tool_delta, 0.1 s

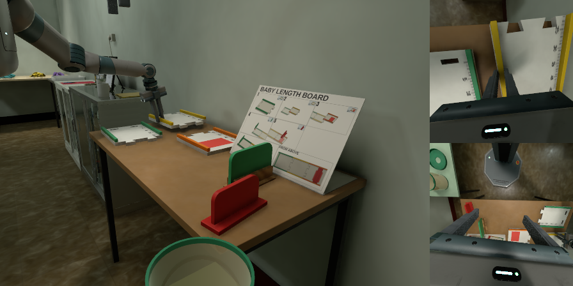R -239 -111 745, 0 100 0, -49 0 87, 128. L -289 334 1429, 17 97 15, 76 -23 61, 17. Base. Camera 383, 0 31 95, 100 -1 0

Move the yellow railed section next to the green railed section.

R501499500 L464475474498499502483 B500500500
